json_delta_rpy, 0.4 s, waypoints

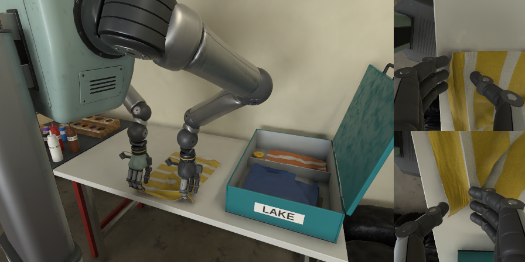R 375 -70 37, -4 -1 -100, 95 30 -4, 31, tips 0 -25 145, 23 23 147, 0 24 146, -23 24 146. L 304 122 36, -5 -2 -100, 97 23 -5, 31, tips 0 25 145, 23 -23 146, 0 -24 146, -23 -24 146. Base. Camera -212 -578 648, 72 56 -41, 61 -79 -1

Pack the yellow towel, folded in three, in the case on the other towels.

{"right": {"position": {"x": -4.5, "y": -0.9, "z": 3.4}, "rotation": {"roll": -0.1, "pitch": 0.6, "yaw": -0.2}, "thumb": {"thumb_x": 0.0, "thumb_y": -1.0, "thumb_z": -0.2}, "index": {"index_x": 0.0, "index_y": 1.2, "index_z": 0.0}, "middle": {"middle_x": 0.0, "middle_y": 0.7, "middle_z": 0.1}, "ring": {"ring_x": 0.0, "ring_y": 0.2, "ring_z": 0.1}}, "left": {"position": {"x": -2.2, "y": -0.6, "z": 3.7}, "grip": 0.26, "thumb": {"thumb_x": 0.0, "thumb_y": 0.7, "thumb_z": -0.1}, "index": {"index_x": 0.0, "index_y": -1.0, "index_z": 0.2}, "middle": {"middle_x": 0.0, "middle_y": -0.7, "middle_z": -0.3}, "ring": {"ring_x": 0.0, "ring_y": 0.2, "ring_z": -0.1}}}
